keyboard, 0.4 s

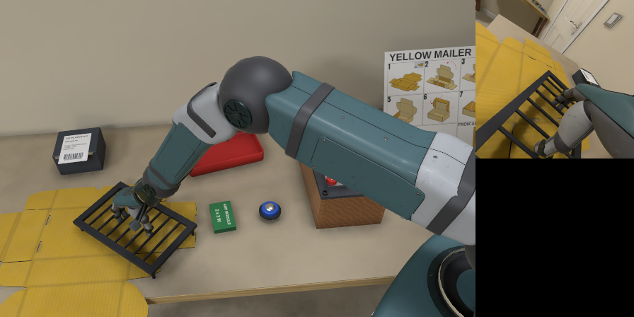R -273 798 615, -1 100 0, -83 -1 56, 74, tips 15 2 124, 24 91 125, 6 91 125. Base. Camera 839, -2 69 72, 100 3 0

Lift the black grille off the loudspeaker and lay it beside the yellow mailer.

> a1 r2 x4 thumb 0 4 0 index -1 -5 0 middle 0 -3 0
